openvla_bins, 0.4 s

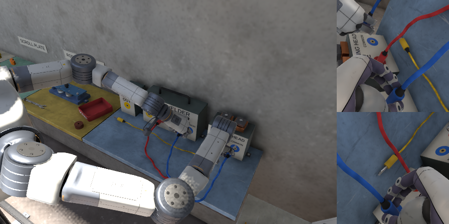R 242 167 999, 68 48 55, -65 5 76, 15, tips 14 31 124, 24 61 126, 6 61 125, -10 43 56, -22 42 50. L 50 90 1087, 10 35 93, -91 -35 23, 16, tips 14 -32 124, 23 -63 125, 6 -63 125, -10 -43 56, -22 -42 51. Base. Camera 853, 1 -79 -62

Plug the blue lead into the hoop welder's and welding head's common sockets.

133 143 152 116 112 113 2 128 128 128 128 128 128 128 128 128 128 128 128 128 128 128 136 146 150 128 141 144 2 128 128 128 128 128 128 128 128 128 128 128 128 128 128 128 128 128 128
